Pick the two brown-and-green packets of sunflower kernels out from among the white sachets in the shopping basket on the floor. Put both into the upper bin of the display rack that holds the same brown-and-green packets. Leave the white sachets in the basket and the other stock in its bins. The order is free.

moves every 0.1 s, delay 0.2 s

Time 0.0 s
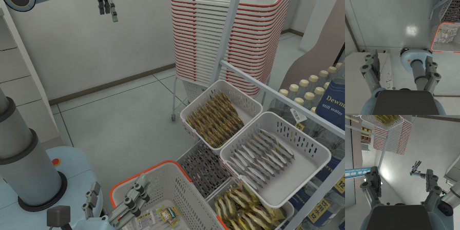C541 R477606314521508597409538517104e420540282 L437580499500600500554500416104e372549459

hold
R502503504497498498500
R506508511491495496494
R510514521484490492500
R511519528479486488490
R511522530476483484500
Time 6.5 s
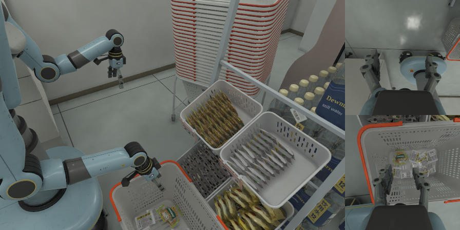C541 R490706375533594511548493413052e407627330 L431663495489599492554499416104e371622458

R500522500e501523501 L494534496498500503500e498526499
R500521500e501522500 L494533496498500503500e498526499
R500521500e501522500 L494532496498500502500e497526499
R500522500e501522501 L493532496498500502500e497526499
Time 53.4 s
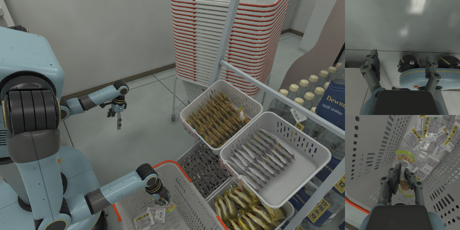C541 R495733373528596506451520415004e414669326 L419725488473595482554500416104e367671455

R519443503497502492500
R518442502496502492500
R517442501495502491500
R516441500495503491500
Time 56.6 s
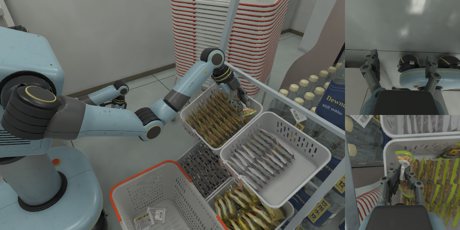C541 R572639417559580486425547453004e481634388 L419725488473595483554500416104e367671455

hold
hold
hold
hold
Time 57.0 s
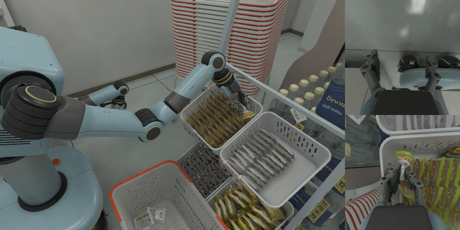C541 R572640417559580486425547453006e481634388 L419725488473595483554500416104e367671455

hold
R500500500
hold
hold
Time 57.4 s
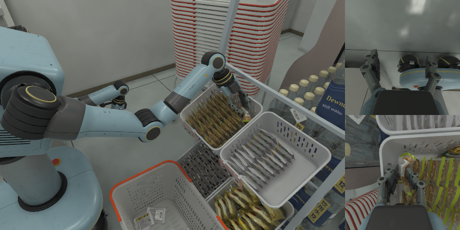C541 R572640417559580486425547453020e481634388 L419725488473595483554500416104e367671455

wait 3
R499499500
hold
R499499499
hold
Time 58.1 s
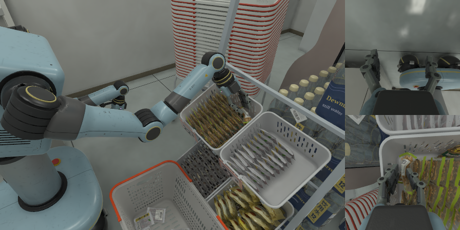C541 R572640418559580486425547453020e481634388 L419725488473595483554500416104e367671455

hold
hold
hold
hold
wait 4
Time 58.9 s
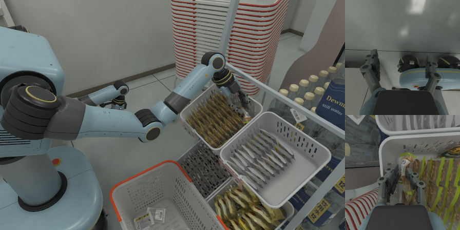C541 R572640417559580486425547453020e481634388 L419725488473595483554500416104e367671455

hold
hold
hold
hold
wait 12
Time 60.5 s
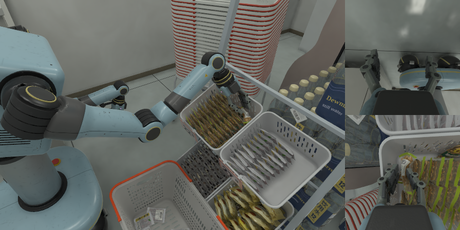C541 R572640417559580486425547453020e481634388 L419725488473595483554500416104e367671455

hold
hold
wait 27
R494489497500500500503
R488478494500500500512
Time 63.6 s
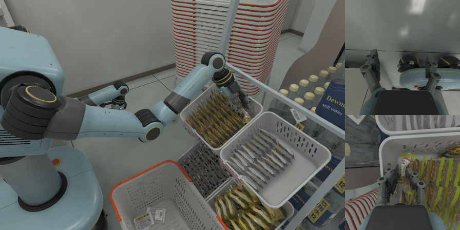C541 R572640417559580486425547453020e481634388 L419725488473595483554500416104e367671455

R481468490
R476467485499500500532
R472470475497502498500
R469477465494504496540
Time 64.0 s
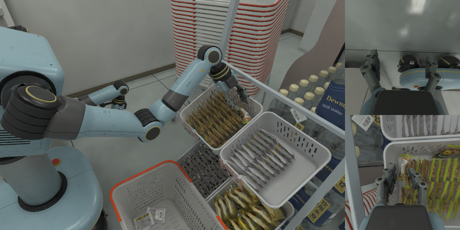C541 R567632415559580487426547453034e481634388 L419725488473595482554500416104e367671455

R469492457492505495538
R471503455491505496535
R478510462493505497500
R484509473495504498500
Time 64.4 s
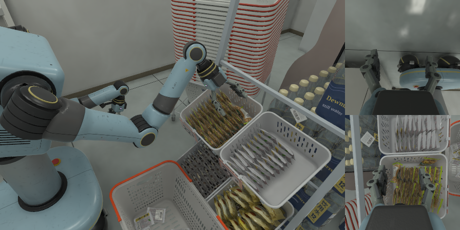C541 R555625401563575479427548452085e476640387 L419725488473595482554500416104e367671455

R491506485
hold
hold
hold
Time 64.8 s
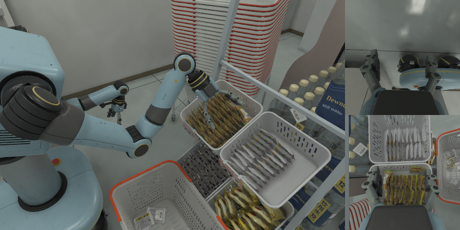C541 R550627392564572472426548452099e470648382 L419724488473595482554500416104e367671455

hold
hold
hold
hold
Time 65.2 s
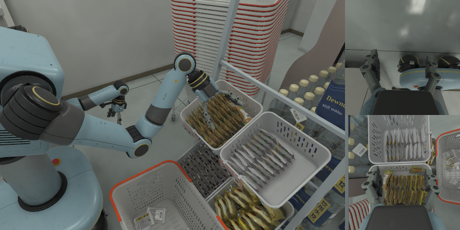C541 R550628392564572472426547452099e471648382 L419725488473595483554500416104e367671455

hold
hold
hold
hold
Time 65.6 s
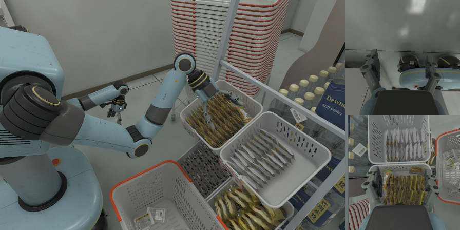C541 R550628392564572472426547452099e471648382 L419725488473595483554500416104e367671455

hold
hold
hold
hold
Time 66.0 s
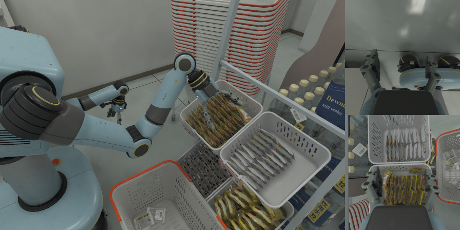C541 R550628392564572472426547452099e471648382 L419725488473595483554500416104e367671455

done
